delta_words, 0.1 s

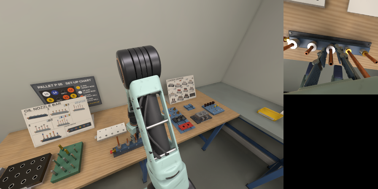R -45 660 403, 0 100 1, 70 0 71, 31. Base. Camera 739, 0 55 83, 100 0 0

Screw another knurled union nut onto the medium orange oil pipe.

R down 1 tipnear 1 cw 30 close 31 B500500500
